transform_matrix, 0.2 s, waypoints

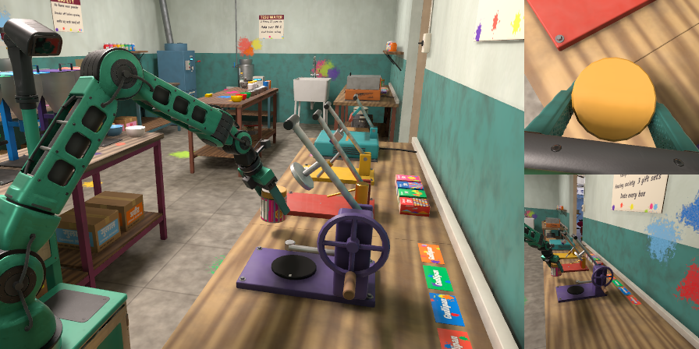R 657 609 91, 35 41 -84, 76 -65 0, 82. Camera 921 -630 587, -23 93 -29, 97 24 0
matrix: 0.548 0.759 0.350 0.657 0.636 -0.651 0.414 0.609 0.543 -0.004 -0.840 0.091; gripper: 0.082

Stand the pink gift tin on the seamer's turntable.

matrix: 0.515 0.792 0.327 0.655 0.664 -0.610 0.432 0.586 0.542 -0.005 -0.840 0.091; gripper: 0.072
